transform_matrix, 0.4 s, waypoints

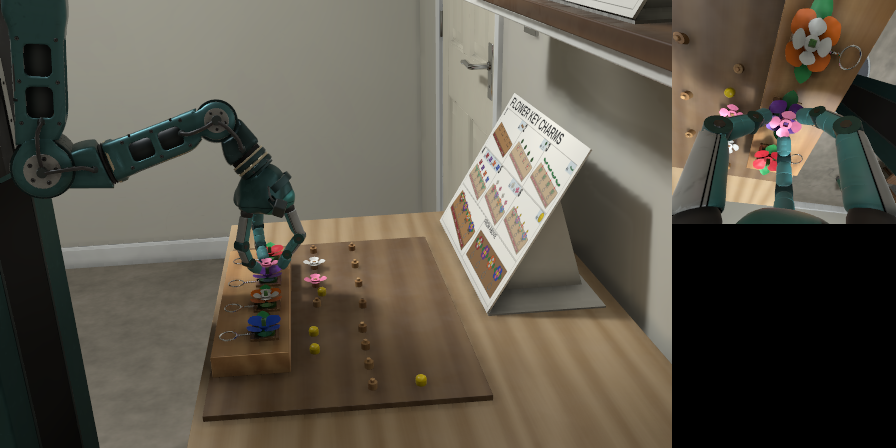R 324 92 82, -3 -1 -100, -100 -4 3, 33, tips 0 -25 152, 22 13 152, -21 12 152. Base. Camera 707 -1031 592, -21 91 -36, 98 21 -5
matrix: 0.043 -0.999 -0.031 0.324 -0.999 -0.043 -0.013 0.092 0.011 0.032 -0.999 0.082; gripper: 0.033; thumb: 0.000 -0.025 0.152; index: 0.022 0.013 0.152; middle: -0.021 0.012 0.152
base: 0.000 0.000 0.000

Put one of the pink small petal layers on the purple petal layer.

matrix: 0.048 -0.998 -0.033 0.324 -0.999 -0.048 -0.012 0.092 0.011 0.033 -0.999 0.077; gripper: 0.019; thumb: 0.000 -0.024 0.152; index: 0.019 0.011 0.151; middle: -0.019 0.010 0.151
